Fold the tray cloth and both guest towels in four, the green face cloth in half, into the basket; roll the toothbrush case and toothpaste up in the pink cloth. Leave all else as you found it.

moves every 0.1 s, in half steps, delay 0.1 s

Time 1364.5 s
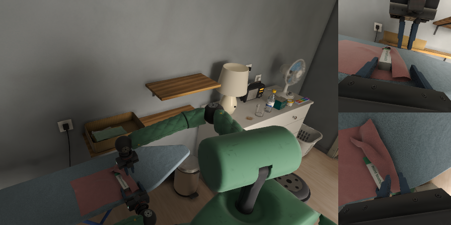C532 R458735462509599505586490550022e571653495 L459745448449500586586500551088e389723326

L493498515502502501500
L497498510
L498496506500500500500
hold
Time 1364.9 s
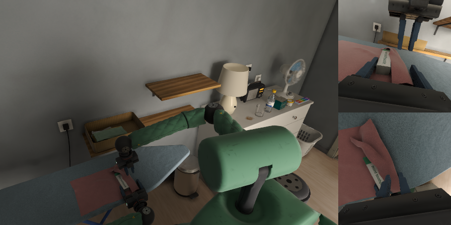C532 R458735462509599505586490550022e571653495 L457745452450499587587500550088e389722327

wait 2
L503498500
hold
L503500500
hold
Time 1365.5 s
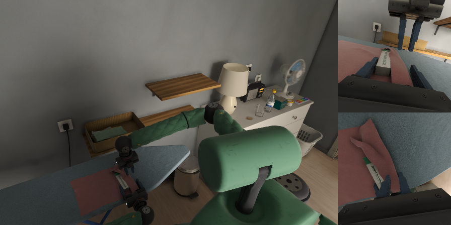C532 R458735462509599505586490550022e571653495 L457745452450500586586500550088e389722327

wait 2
R501500498
R502502497
R502506497
R503508500
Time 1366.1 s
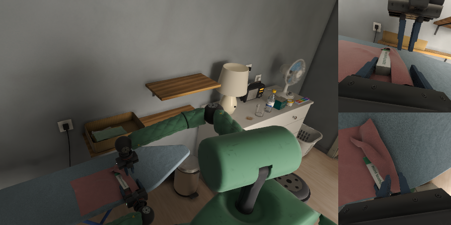C532 R458736461509599505586490550022e571653495 L457745452450500586586500550088e389722327

R503512500
R504512498
R502508497501500498500
R502504497
